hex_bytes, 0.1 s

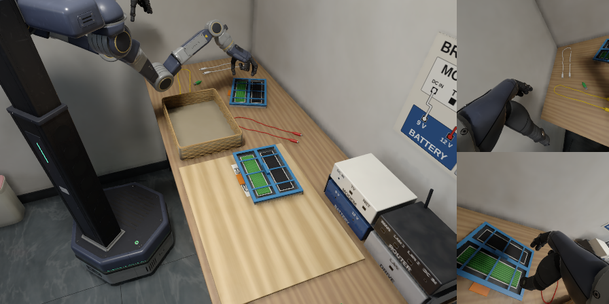R 66 655 1246, 6 100 2, 99 -6 -13, 70, tips 15 4 124, 24 89 125, 6 89 125, -10 40 66, -22 39 59. L -388 446 1385, 0 100 0, -46 0 -89, 96, tips 15 12 123, 21 -106 124, 4 -106 125, -13 -107 122, -28 -104 102. Base. Camera 804, 0 68 73, 100 0 0

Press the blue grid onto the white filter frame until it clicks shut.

done
